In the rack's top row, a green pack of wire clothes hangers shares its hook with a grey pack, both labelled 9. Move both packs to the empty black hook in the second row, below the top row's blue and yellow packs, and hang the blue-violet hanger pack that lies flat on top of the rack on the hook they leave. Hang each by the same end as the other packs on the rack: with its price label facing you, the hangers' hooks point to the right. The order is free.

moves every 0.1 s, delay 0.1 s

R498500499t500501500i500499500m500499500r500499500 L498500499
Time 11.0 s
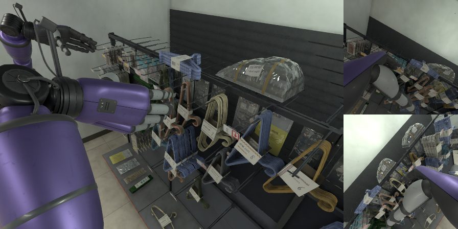C535 R472572386505534594595528485168t526482716i537682718m507683719r478684713l451681680e474614240 L369577521582548468464498407168t526519716i537318718m507317719r478316713l451319680e232634556

R497500502499499498500t500509501i500491501m500491500r500491500l500494504
R496502506498498495500t500512501i500486501m500488500r500488500l500491505
R494506512496496491500t500515501i500487500m500488500r500488500l500494503
R493509518495495488500t500513500i500489500m500488500r500488500l501496502
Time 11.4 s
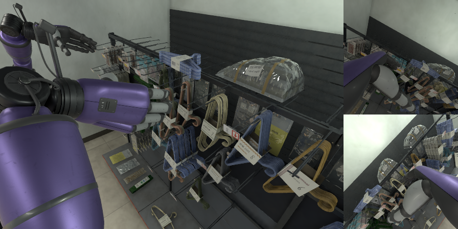C535 R472573387505535594596525486157t526490717i537672720m507675719r478675713l451675683e475614241 L369577521582548468464498407168t526519716i537318718m507317719r478316713l451319680e232635556

R493510522494494486500t500513500i500488500m500488500r500488500l501491504
R493511523494493485500t500512500i500488500m500488500r500488500l500488505
R493511522494493485500t500506500i500495500m500489500r500490500l500489504
R492512521494492485500t500504500i500496500m500495500r500495500l500495502
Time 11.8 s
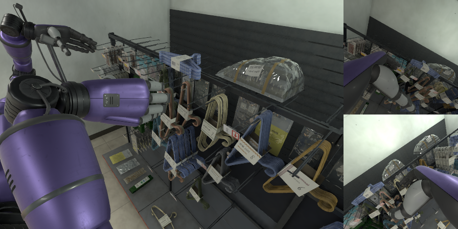C535 R469579397504544590600500495120t526509718i537654719m507657719r478658713l452660690e477614245 L369577521582548468464498407168t526519716i537318718m507317719r478316713l451319680e232635556

R492512521494492485500t500501500i500499500m500501500r500497500l500498501e509507512
R492512522494492485500t500506500i500495500m500501500e508505513
R491512522494493485500t500501500i500499500m500499500
R491513523494493485500t500506500i500497500m500496500
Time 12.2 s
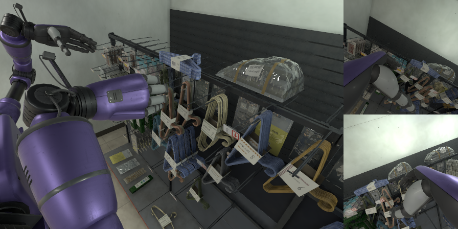C535 R467584406505551586598480507115t527512718i537652719m507655719r478653713l452655691e479615248 L369577521582548468464498407168t526519716i537318718m507317719r478316713l451319680e232635556

R490514523494492485500t500498500i500501500m500498500
R490514523494492485500m500499500
R489514523495493485500
R488514523495493485500
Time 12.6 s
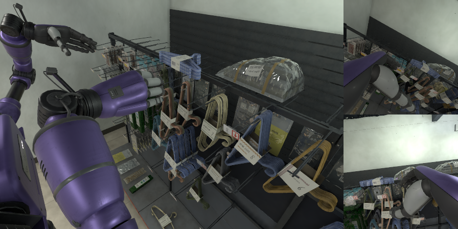C535 R464592417509560580587457522113t526513718i537651719m507652719r478653713l452654692e481615254 L369577521582548468464498407168t526519716i537318718m507317719r478316713l451319680e232635556

R487515524495493485500t500499500e510506519
R487516525495492485500e508505520
R486516525495493484500
R486517525495493484500
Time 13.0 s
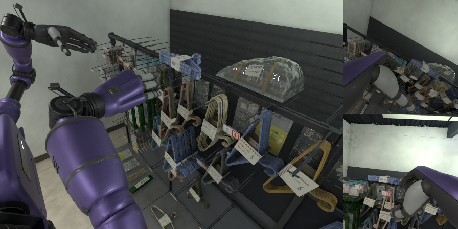C535 R460600428516564575572440536114t526512718i537651719m507652719r478653713l452654692e483614260 L369577521582548468464498407168t526519716i537318718m507317719r478316713l451319680e232635556

R485517525495493485500
R484517526495493485500
R484518527495493484500e509505528
R483519527495493484500
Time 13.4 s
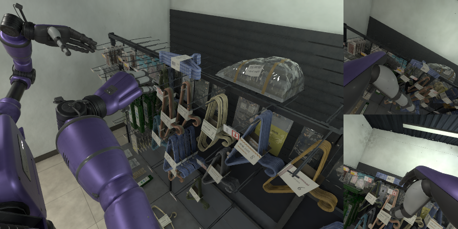C535 R455607437523566572554430547114t526512718i537652719m507652719r478653713l452654692e486613270 L369577521582548468464498407168t526519716i537318718m507317719r478316713l451319680e232635556

R482519527495493484500
R482520527495493484500
R483520528496493484500e507508532
R482521529496493484500e506507533
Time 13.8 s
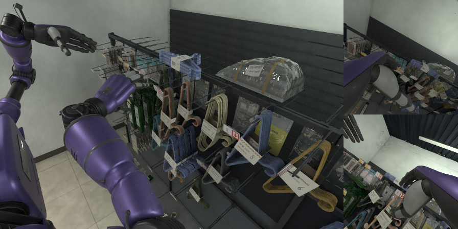C535 R449617451534565568527424559114t526512718i537652719m507652719r478653713l452654692e488612282 L369577521582548468464498407168t526519716i537318718m507317719r478316713l451319680e232634556

R482520529496494484500e506507534
R482521529496494484500e505509536
R482521530496494483500e504509536
R482521531497494483500e503509536
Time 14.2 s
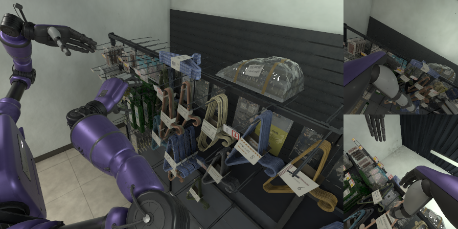C535 R444625462543560567506424564114t526512718i537652719m507652719r478653713l452654692e488610296 L369577521582548468464498407168t526519716i537318718m507317719r478316713l451319680e232634556

R483522531497494483500e502510536
R484522531497494483500e501511536
R485521532497495483500e501510535
R486521532497495483500e499510535
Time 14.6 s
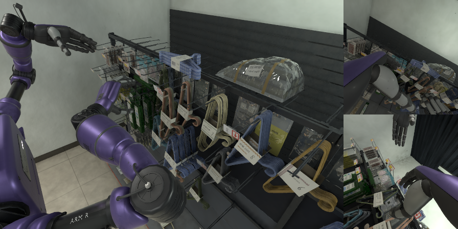C535 R438634476553551568481429568114t526512718i537652719m507652719r478653713l452654692e487609312 L369577521582548468464498407168t526519716i537318718m507317719r478316713l451319680e232634556

R488521533497495483500e498511534
R489521533497495483500e498513533
R493521533498496483500e497512532
R495520534498496482500
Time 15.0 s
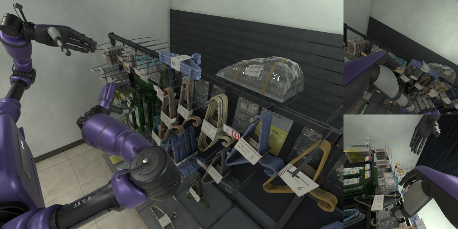C535 R434642490562539569459441570114t526512718i537652719m507652719r478653713l452654692e484609328 L369577521582548468464498407168t526519716i537318718m507317719r478316713l451319680e232634556

R498519534498496482500
R501517533498497482500e495511527
R506515533499497483500e495511524
R511513534499497483500e496513522
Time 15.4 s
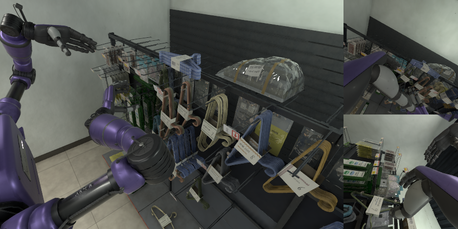C535 R434650507568520570440459569114t526512718i537652719m507652719r478653713l452654692e479609341 L369577521582548468464498407168t526519716i537318718m507317719r478316713l451319680e232634556

R517512533499498483500e497514520
R522509532500499483500e498514518
R522506527500499485500
R519503519500499489500
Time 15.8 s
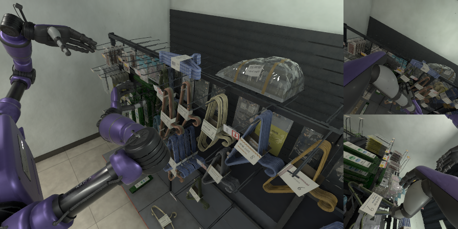C535 R442654522571502571432477569114t526512718i537652719m507652719r478653713l452654692e475610351 L369577521582548468464498407168t526519716i537318718m507317719r478316713l451319680e232634556

R512500510500499494500
R505498502
hold
hold
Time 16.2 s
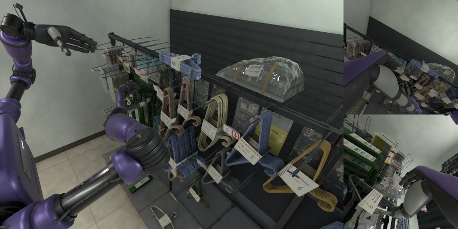C535 R446655526570496571429483569114t526512718i537652719m507652719r478653713l452654692e475612353 L369577521582548468464498407168t526519716i537318718m507317719r478316713l451319680e232635556

hold
R499498500
hold
R498497499
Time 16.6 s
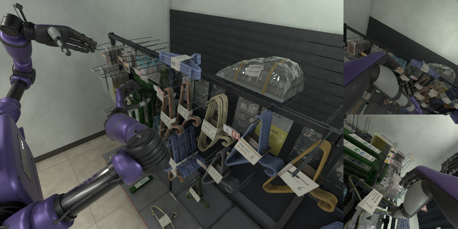C535 R446655526570497571429483569114t526512718i537652719m507652719r478653713l452654692e475612353 L369577521582548468464498407168t526519716i537318718m507317719r478316713l451319680e232635556

R497496499
R497497499
hold
hold
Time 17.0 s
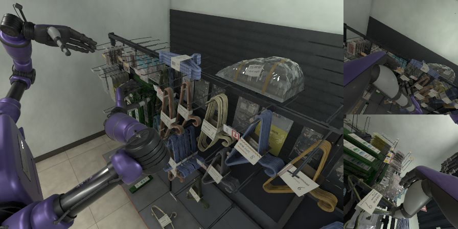C535 R446654526570497571429483569114t526512718i537652719m507652719r478653713l452654692e475612353 L369577521582548468464498407168t526519716i537318718m507317719r478316713l451319680e232635556

R505499503e501508505
R513499509500501500500
R523498517
R529500522500501501500e503520509
R534499524500501501500e502520511
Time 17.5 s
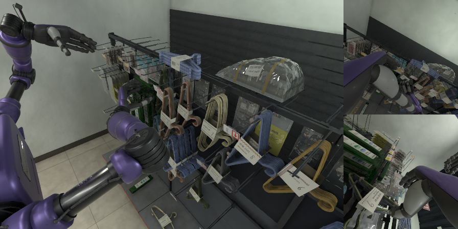C535 R452654530571497570430483570114t526512718i537652719m507652719r478653713l452654692e475613354 L368577521582548468464498407168t526519716i537318718m507317719r478316713l451319680e232635556

R534498524500501500500e502523513
R535497524501501500500e502525514
R534499524e501526516
R532499523501500500500e501528516
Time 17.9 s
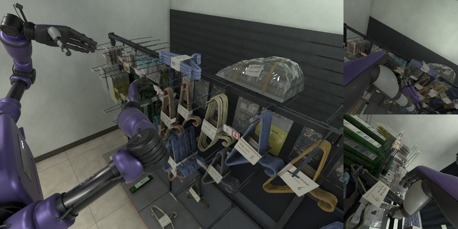C535 R467654542573497568433482572114t526512718i537652719m507652719r478653713l452654692e474616358 L369577521582548468464498407168t526519716i537318718m507317719r478316713l451319680e232635556

R529498520500501500500
R522499515
R515497511501499500500
R511498508
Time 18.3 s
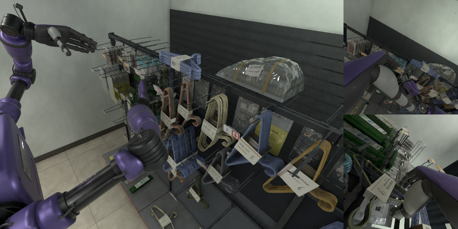C535 R481655551575498566434483573114t526512718i537652719m507652719r478653713l452654692e473621362 L369577521582548468464498407168t526519716i537318718m507317719r478316713l451319680e232635556

R510497508e499522513
R506498505
hold
hold
